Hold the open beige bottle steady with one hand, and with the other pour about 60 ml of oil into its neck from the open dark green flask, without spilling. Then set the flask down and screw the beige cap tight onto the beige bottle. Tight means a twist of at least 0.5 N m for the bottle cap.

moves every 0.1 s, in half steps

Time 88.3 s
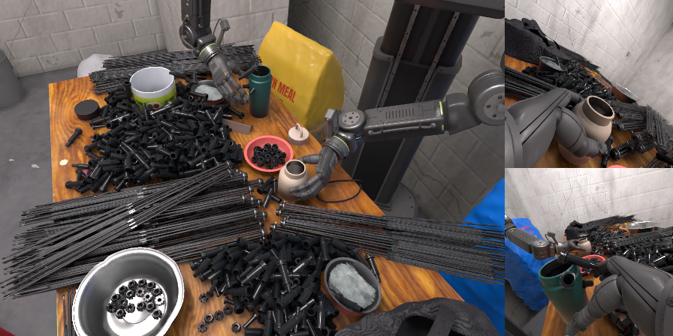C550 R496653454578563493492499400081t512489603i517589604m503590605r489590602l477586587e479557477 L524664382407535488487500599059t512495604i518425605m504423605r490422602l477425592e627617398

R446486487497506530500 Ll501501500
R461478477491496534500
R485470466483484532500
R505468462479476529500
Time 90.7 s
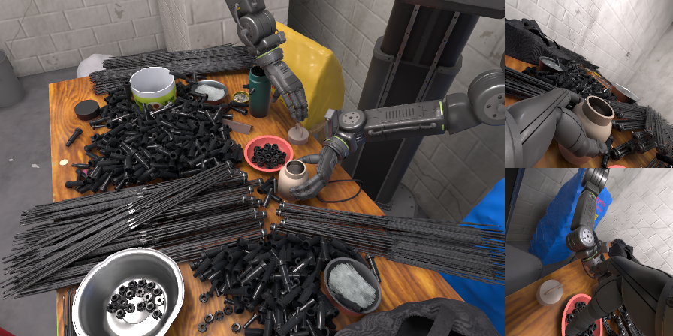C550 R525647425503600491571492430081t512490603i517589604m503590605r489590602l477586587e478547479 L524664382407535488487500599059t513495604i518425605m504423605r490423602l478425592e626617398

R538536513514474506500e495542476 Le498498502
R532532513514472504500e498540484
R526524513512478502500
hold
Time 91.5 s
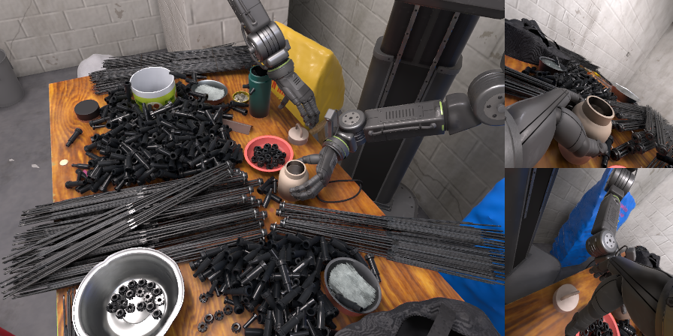C550 R531654428500600500582500443081t512490603i517589604m503590605r489590602l477586587e477555475 L524664382407535488487500599059t513495604i518425605m504423605r490423602l477425592e626617398

hold
Ll501501500
hold
hold
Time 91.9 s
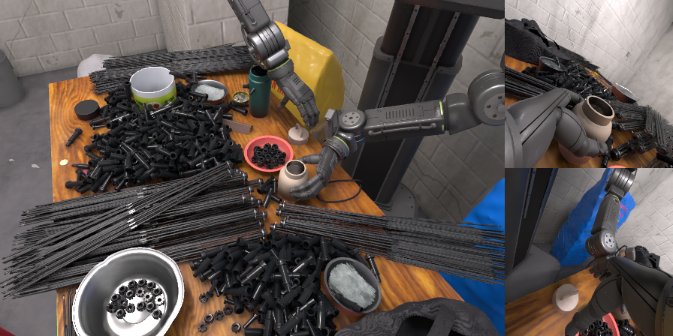C550 R531654428500600500582500443081t512490603i517589604m503590605r489590602l477586587e477554475 L524664382407535488487500599059t513495604i518425605m504423605r490423602l478426592e626617398

hold
R508518500t500506501i500492501m500495500r500494500l500497502
R514538500
R518558500m500495500r500494500l500499501
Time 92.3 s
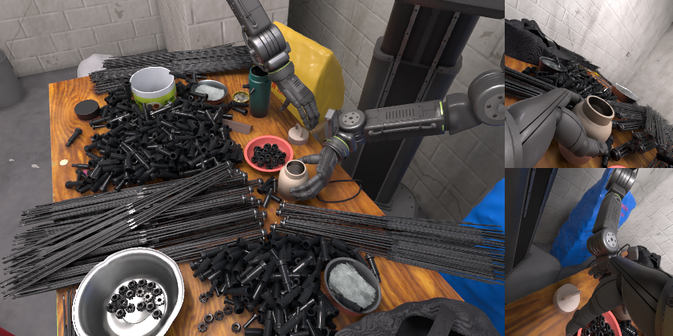C550 R532656428500600500582500443079t512493604i517583605m503586605r489586602l477584588e477557474 L524664382407535488488500599059t513495604i518425605m504423605r490423602l478426592e627617398

R516566502m500495500r500496500l500498501
R512562502
R506554502
R504540500t500506502i500495501m500498500
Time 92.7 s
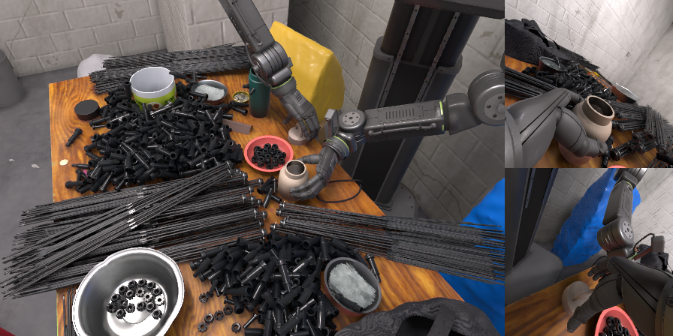C550 R533667428500600500582500443073t512496605i517581605m503582605r489582602l477582589e479566472 L524664382407535488488500599059t513495604i518425605m504423605r490423602l478426592e627617398

R502530500t500497500i501500500m501500500
R502518500t500501500i500499500m500499500
Rt500511501i500495501m500496500
Rt500500499i500502500m500501500
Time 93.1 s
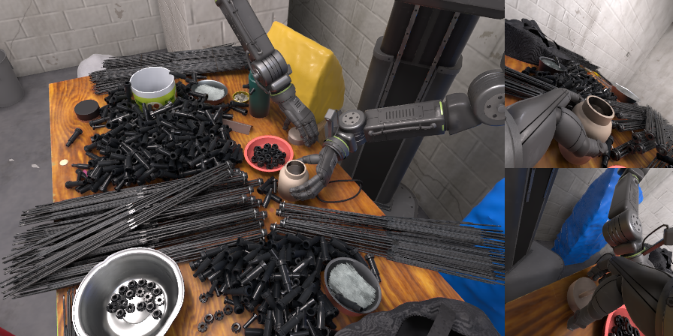C550 R533671428500600500582500443068t512499606i518579606m504580605r489582602l477582589e480569470 L524664382407535488487500599059t513495604i518425605m504423605r490423602l478426592e627617398

Rt500498499
Ri500504499
Rm500501500 Lt501452485l501500500
hold
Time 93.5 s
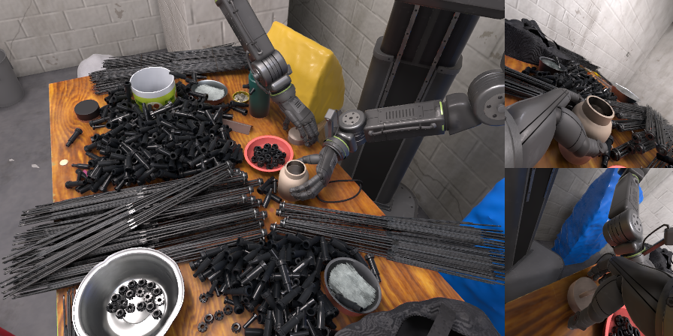C550 R533671428500600500582500443071t512498605i518581605m504582605r489582602l477582589e480570470 L524664382407535488488500599059t513495604i518425605m504423605r490423602l478425592e626617398

hold
Ri500499500r500499500l500501500
Rt500504500i500494500m500495500r500494500l500497501
hold
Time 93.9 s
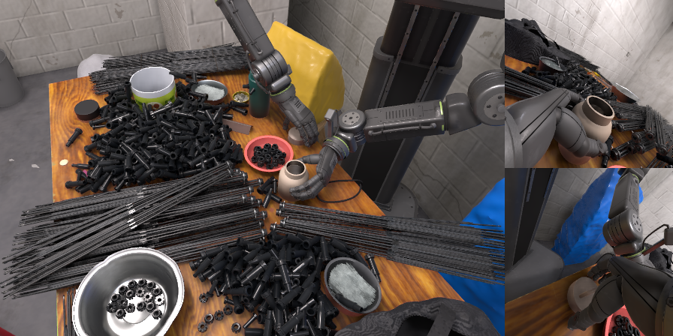C550 R533671428500600500582500443070t512498605i518580605m504581605r489580602l477581589e480569470 L524664382407535488487500599059t513495604i518425605m504423605r490423602l478425592e626617398

Rt500504500i500494500m500495500r500494500l500495502
Rt500504500i500494500m500495500r500494500l500495501
Rt500504500i500494500m500495500r500495500l500495501
Rt500504500i500494500m500495500r500495500l499496500
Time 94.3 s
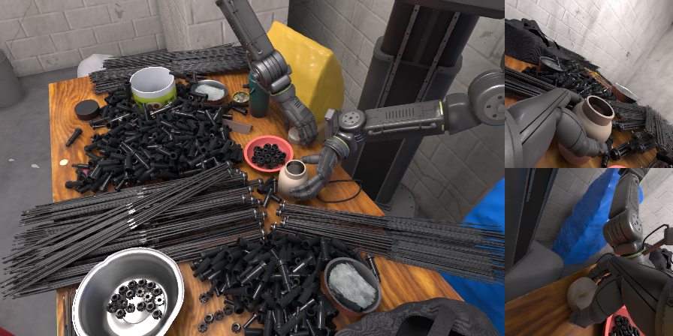C550 R533671428500600500582500443057t512503605i518571605m504574605r489573602l478572593e480569470 L524664382407535488487500599059t513495604i518425605m504423605r490423602l478425592e626617398

Rt500504500i500495500m500495500r500495500l499499499
Rt500504500i500495500m500495500r500495500l499501499
Rt500499500i500500501m500495500r500495500l499502498
Ri500501500m500495500r500495500l499503498
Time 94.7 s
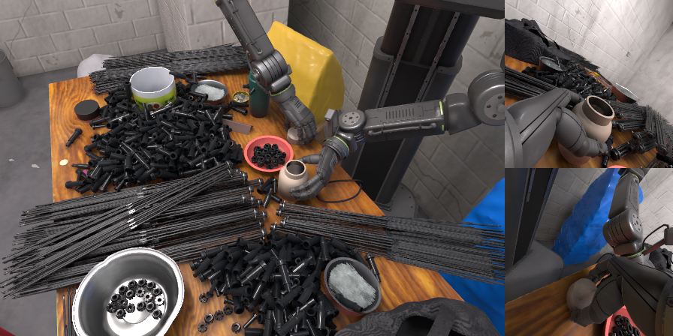C550 R533671428500600500582500443051t512505605i518568605m504569605r489567602l478569593e480569470 L524664382407535488487500599059t513495604i518425605m504423605r490423602l478425592e626617398

Rt501511500i500494500m500498500l499498498
Rt502532495i500484498m500495499l500496499
Rt504547486i499477494m500490497
Rt504547484i499475493m500487496
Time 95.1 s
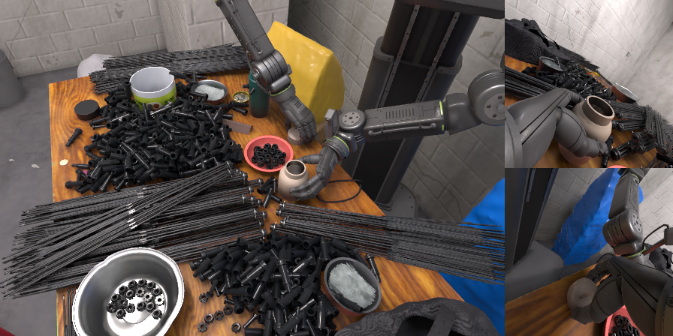C550 R533671428500600500582500443047t513509605i518568606m504569606r489564602l477566592e480569470 L524664382407535488487500599059t513495604i518425605m504423605r490423602l478425592e626617398

R500486500t504546483i499471492m500482496r501493499l500498500
R500464502m501482495l500497500
R492438496500494500500i499470492
R484416488500488500500r500493499
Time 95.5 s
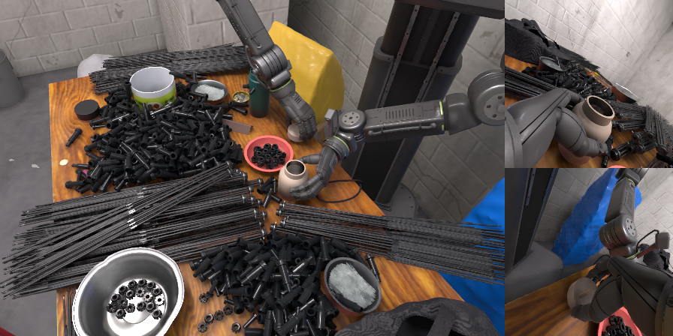C550 R533666428500600500582500443046t514509605i518568605m503569605r490563602l477563591e479565471 L524664382407535488487500599059t513495604i518425605m504423605r490423602l478425592e626617398

R475410469500478500500
R469416451500468500500
R466426439500460498500t502546482i499471492m500483496
R464432433500456498500
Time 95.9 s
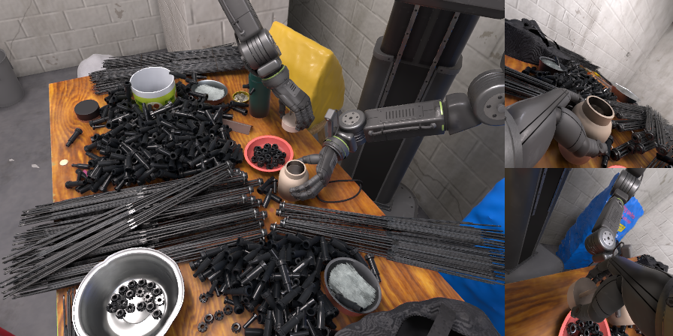C550 R527652421499600500591501458046t514509605i518568605m503569605r489562602l477562592e476556471 L524664382407535488487500599059t513495604i518425605m504423605r490423602l478425592e626617398

R468438431500454498500
R474448429500454498500
R482460431500454500500t501546483r501493499
R490470432500456500500
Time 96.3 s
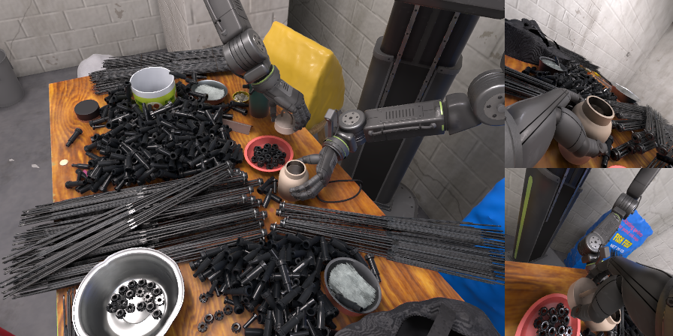C550 R521643409500600500599500484046t514509605i518568605m503569605r489562602l477562592e475557465 L524664382407535488487500599059t513495604i518425605m504423605r490423602l478425592e627617398

R500478432500456500500
R508486430500456500500t500546482
R512492430500454500500
R516496430500454502500
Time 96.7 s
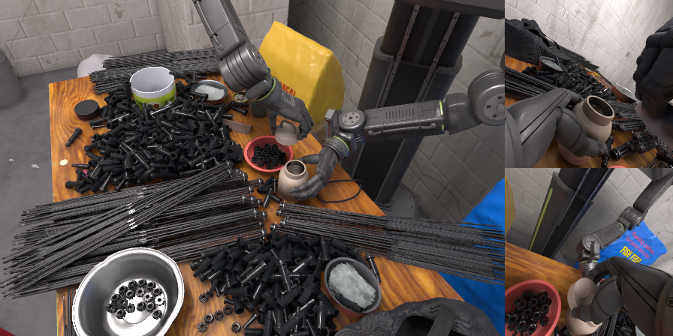C550 R521640397501600500599499511046t512509605i518567605m503569605r489562602l477562592e475563453 L524664382407535488487500599059t513495604i518425605m504423605r490423602l478425592e627617398

R518498432500456502500
R518498432500456502500
R516506442500462500500
R513516458500472500500e518514434
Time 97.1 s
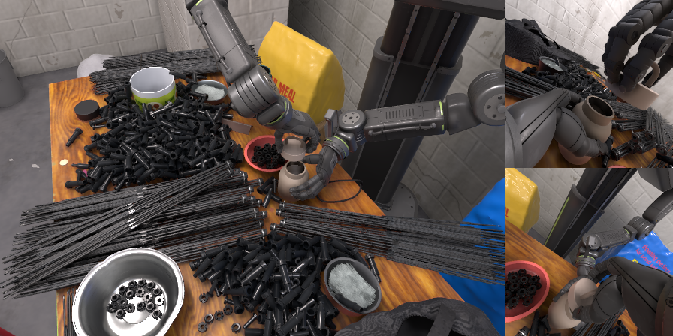C550 R524640385500600501593500536046t511509605i518567605m503569605r488563603l477562592e478569437 L524664382407535488487500599059t513495604i518425605m504423605r490423602l478425592e627617398

R509520476498484500500
hold
Ri499472492r502492498
hold
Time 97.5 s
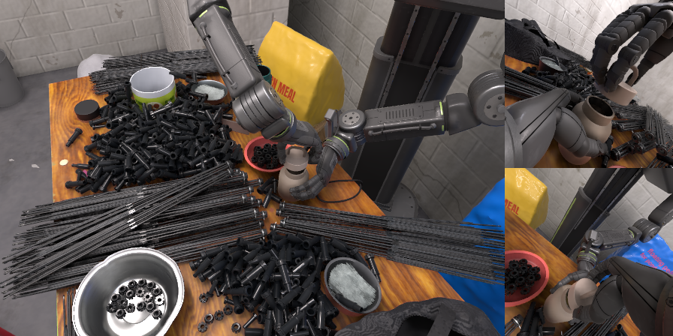C550 R524643382500600500591500543046t511509605i518567605m503569605r489563603l477562592e479570432 L524664382407535488487500599059t513495604i518425605m504423605r490423602l478425592e627617398

hold
hold
hold
hold
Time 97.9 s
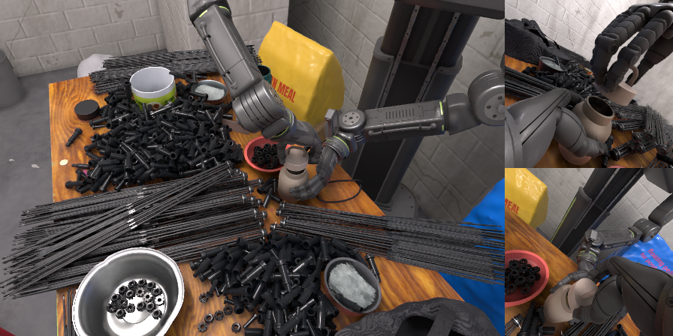C550 R524643382500600500591500542046t511509605i518567605m503569605r489563602l477562592e479570432 L524664382407535488487500599059t513495604i518425605m504423605r490423602l478425592e627617398

R502500500
hold
hold
hold
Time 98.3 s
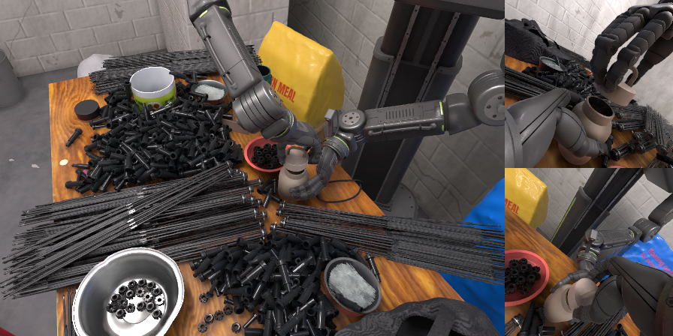C550 R524643382500600500591500542046t511509605i518567605m503569605r489563602l477562592e479570432 L524664382407535488487500599059t513495604i518425605m504423605r490423602l478425592e627617398

hold
hold
hold
Rt504546482m502483495
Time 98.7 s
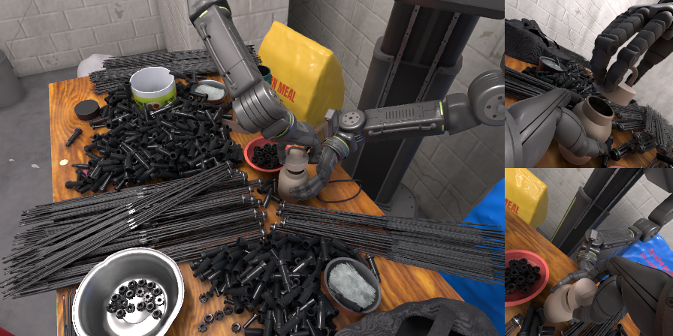C550 R524643382500600500591500542046t511509605i518567605m503569605r489563602l477562592e479570432 L524664382407535488487500599059t513495604i518425605m504423605r490423602l478425592e627617398

R502500502
R506506504 Lr500509501l501500500
R508516506
R510522506
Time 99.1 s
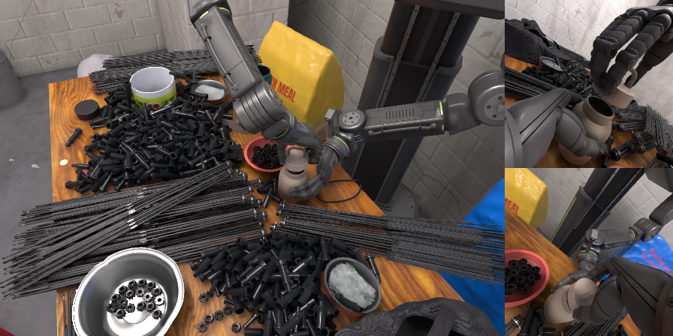C550 R525645383500600500591500542046t511509604i518567605m505569605r489563602l477562592e479571432 L524664382407535488487500599059t513495604i518425605m504423605r490422602l478424591e627617398

R506524504
R504520502
R502518500
R502516500t505547483m500483496
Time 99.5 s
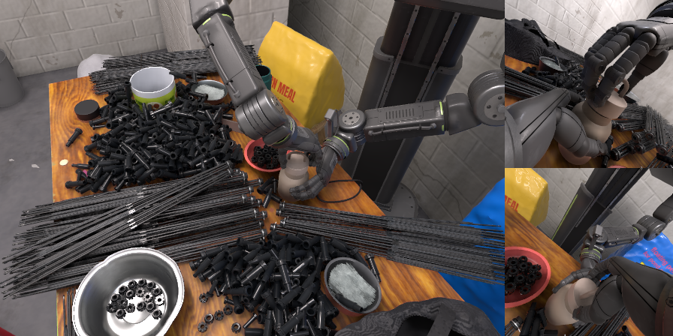C550 R525648383500600500591500542046t511509604i518567605m505569605r489563602l477562592e480573431 L524664382407535488487500599059t513495604i518425605m504423605r489422602l478424591e627617398

R502514500
R502514500
R502514502
R502512502
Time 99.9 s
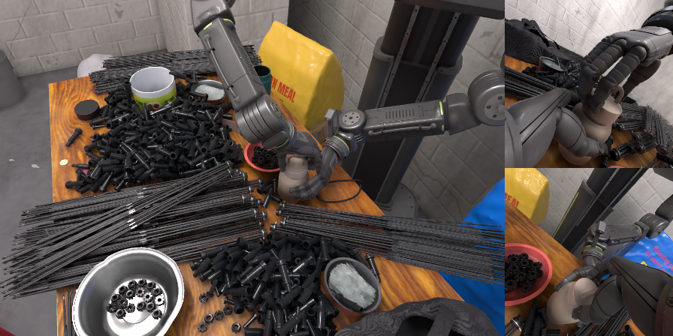C550 R525651383500600500591500542046t512509604i518567605m504568605r489562602l477562592e481574431 L524664382407535488487500599059t513495604i518425605m504423605r489422602l478424591e627617398

R502510502
R502506500
Lr501508500l500499500
hold
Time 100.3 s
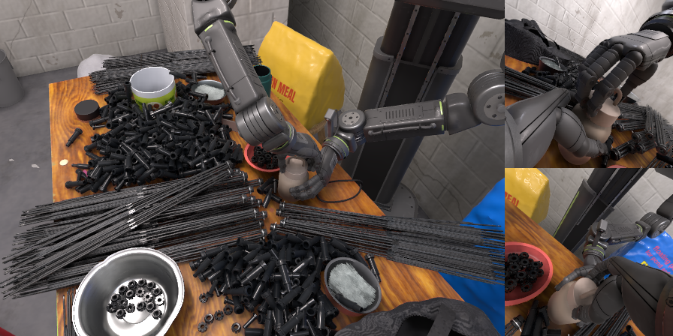C550 R525652383500600500591500542046t513508604i518567605m504568605r489562602l477562592e481575431 L524664382407535488487500599059t513495604i518425605m504423605r489422602l478424591e626617398

hold
hold
hold
R504506502500536502500
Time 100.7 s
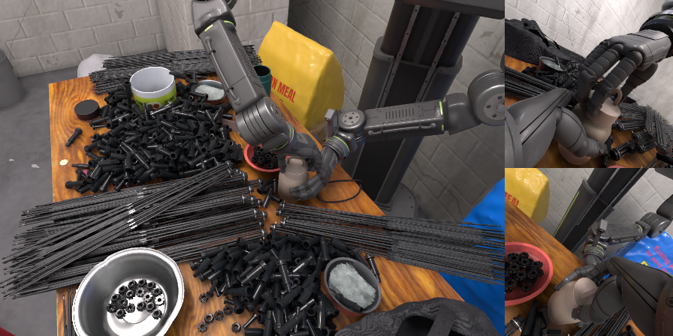C550 R525652383500600500591500542046t513508605i518567605m504568605r489562602l477562592e481575431 L524664382407535488487500599059t512495604i518425605m504423605r490422602l478424591e626617398

R504506502500572502500e485492550
R506506502500600500500
R506506502500608500500
R506506500500610500500
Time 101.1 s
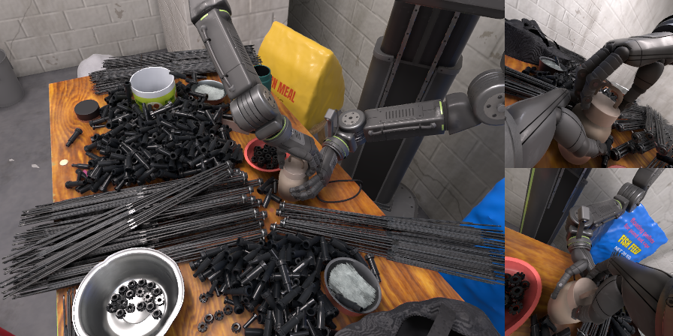C550 R526652383500600500600500496046t513508605i518566605m504568605r489562602l477562592e478573441 L524664382407535488487500599059t512495604i518425605m504423605r490422602l478424591e626617398

R506506500500612500500
R504506500500612500500
R506506500500612500500
R506506500500610498500
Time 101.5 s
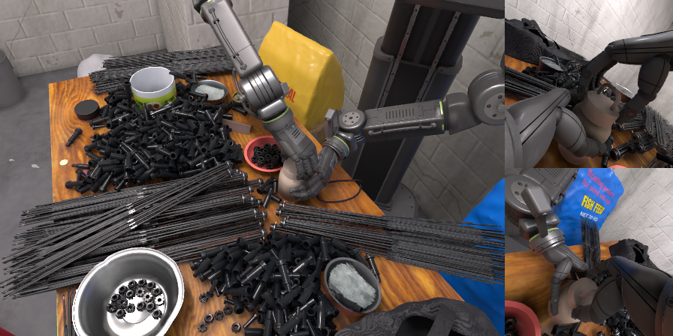C550 R526652382499600501576501435046t513508605i518567605m504568605r489562602l477562592e477570451 L524664382407535488487500599059t512495604i518425605m504423605r490422602l478424591e626617398

R506506498498610498500
R506506498498610500500
R504506496498612500500
R502506496498614502500
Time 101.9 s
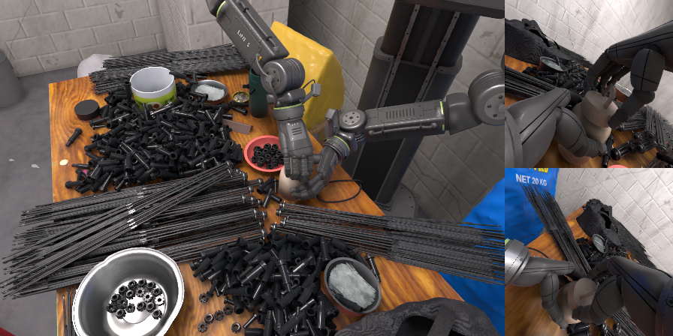C550 R527652382500600501523501403046t512508604i518566605m504568605r489562602l477562592e482579460 L524664382407535488487500599059t512495604i518425605m504423605r490422602l478424591e627617398

R500506496498614500500
R500506496500614500500 Lt503453485l499500500
R500504496500608500500
R500504498500578502500
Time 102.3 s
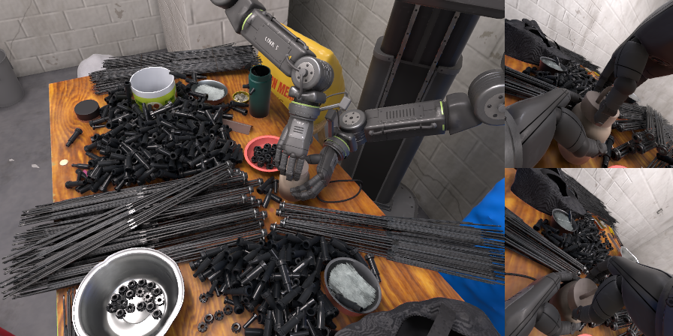C550 R526652381501600500459500409046t512508604i518566605m504568605r489562602l477562592e492593463 L524664382407535488487500599059t512495604i518425605m503423605r490422602l477424591e627617398

hold
hold
hold
hold
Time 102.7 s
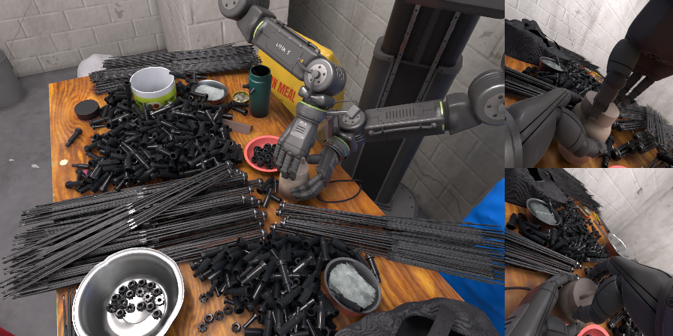C550 R526652381500600500443500418046t512508604i518566605m504568605r489562602l477562592e496598462 L524664382407535488487500599059t512495604i518425605m503423605r490422602l477424591e626617398

hold
hold
hold
Rt505547482m500484496
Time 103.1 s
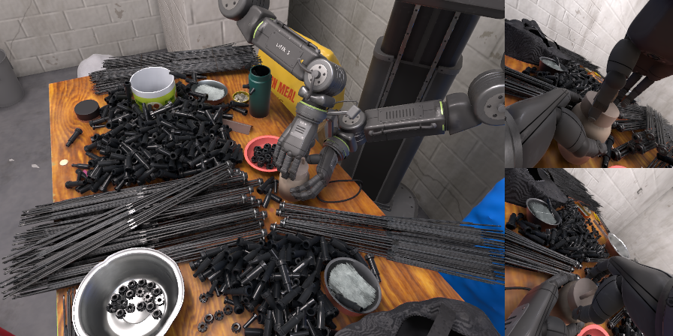C550 R526652381500600500443500418046t512508604i518566605m504568605r489562602l477562592e496598462 L524664382407535488487500599059t512495604i518425605m503423605r490422602l477424591e626617398

hold
hold
Li499527497r500509501l501500500
R504504500
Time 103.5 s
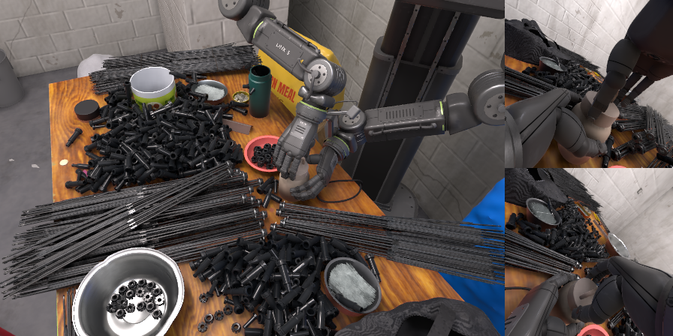C550 R526652381500600500443500418046t513508604i518566605m504568605r489562602l477562592e496598462 L524664382407535488487500599059t512495604i518424605m503423605r489422602l477424591e626617398

hold
hold
hold
hold
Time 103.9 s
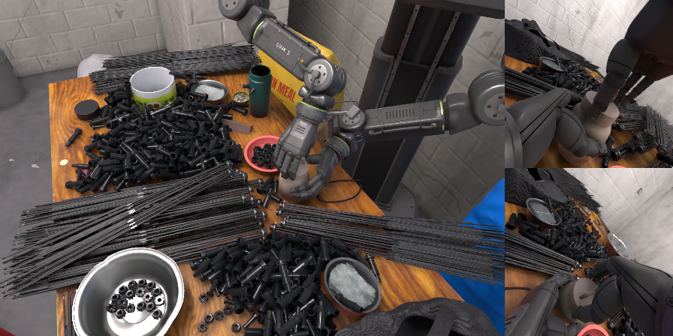C550 R526652381500600500443500418046t513508604i518566605m504568605r489562602l477562592e497598462 L524664382407535488487500599059t512495604i518424605m503423605r489422602l478424591e626617398

hold
hold
hold
hold
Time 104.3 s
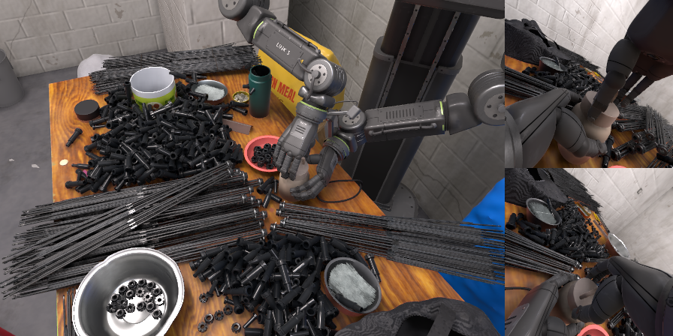C550 R526652381500600500443500418046t513508604i518566605m504568605r489562602l477562592e497598462 L524664382407535488487500599059t512495604i518424605m503423605r489422602l478424591e626617398

hold
hold
hold
hold
